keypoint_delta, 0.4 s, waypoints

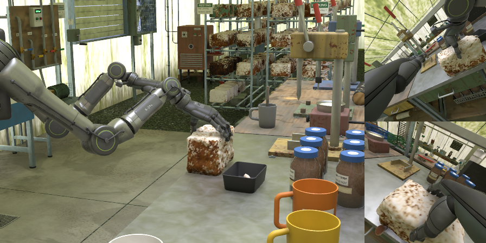R 98 514 1948, 18 97 17, 96 -14 -22, 114, tips 22 -8 147, 27 132 144, 5 125 149, -14 124 145, -33 125 121. L -89 450 2157, 38 93 2, -92 37 12, 35, tips 66 -124 89, 32 -170 116, 5 -182 121, -21 -172 116, -47 -146 101. Camera 631, 0 23 97, 100 2 0

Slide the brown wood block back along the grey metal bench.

R467499401503497497485504510t491534500i498466507m500481501r500494502l501498502 L500500499496501501504498499t501500500i500500500m500500500r500500500l500500500
